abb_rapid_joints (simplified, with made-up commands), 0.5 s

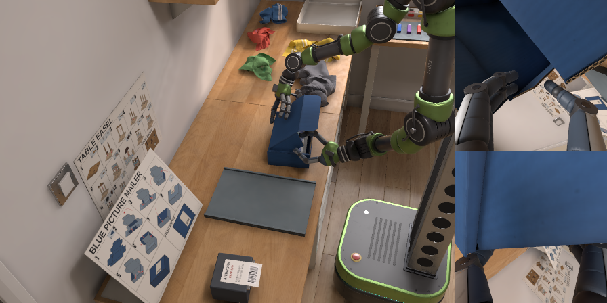R joints -7 18 48 28 -47 -124, 557 -4 102, -5 85 -53, -57 41 72, 96, tips 0 -57 145, 12 56 147, -12 56 147. L joints -44 -16 61 -89 -59 77, 423 135 121, 99 -14 8, 15 73 -66, 42, tips 0 30 145, 12 -29 146, -12 -29 146. Torso joints 826. Base. Camera 138 1261 1221, 34 -64 -70, -92 -38 -10
T_ROB_R: MoveAbsJ [-7.3,18.2,48.1,27.9,-46.7,-124.2], v10, fine, tool0;
T_ROB_R: g_MoveTo 95.8;
T_ROB_R: Set_thumb [0.0,-57.0,145.3];
T_ROB_R: Set_index [11.5,56.0,147.2];
T_ROB_R: Set_middle [-11.5,55.8,146.6];
T_ROB_L: MoveAbsJ [-44.1,-15.7,61.4,-89.3,-59.2,76.5], v10, fine, tool0;
T_ROB_L: g_MoveTo 42.0;
T_ROB_L: Set_thumb [0.0,30.2,145.2];
T_ROB_L: Set_index [11.5,-28.9,146.4];
T_ROB_L: Set_middle [-11.5,-28.9,146.3];
Set_torso [825.5];
Set_base [0.0,0.0,0.0];

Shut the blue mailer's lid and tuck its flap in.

T_ROB_R: MoveAbsJ [-7.4,18.1,48.2,27.8,-46.5,-124.3], v10, fine, tool0;
T_ROB_R: g_MoveTo 95.6;
T_ROB_R: Set_thumb [0.0,-57.5,145.2];
T_ROB_R: Set_index [11.5,55.0,146.2];
T_ROB_R: Set_middle [-11.5,55.5,146.6];
T_ROB_L: MoveAbsJ [-61.6,-26.3,71.1,-75.6,-70.8,77.4], v150, fine, tool0;
T_ROB_L: g_MoveTo 41.7;
T_ROB_L: Set_thumb [0.0,29.9,145.2];
T_ROB_L: Set_index [11.5,-28.5,146.4];
T_ROB_L: Set_middle [-11.5,-28.8,146.6];
Set_base [0.1,-0.1,0.0];
